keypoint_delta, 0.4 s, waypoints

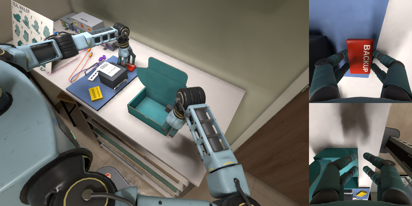R 87 595 329, -14 98 10, -57 0 -82, 12, tips 19 -14 131, 19 14 131, -19 14 131, -19 -14 131. L -144 685 815, 6 100 -3, 50 0 87, 50, tips 19 32 131, 19 -34 131, -19 -34 131, -19 33 131. Base. Camera 1591, 3 80 61, 100 -3 0

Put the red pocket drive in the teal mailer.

R500500500497500496502500504t500501500i500500500m500500500r500500500 L500406486489500489510499511t500489498i500517496m500517496r500484496 B500500500
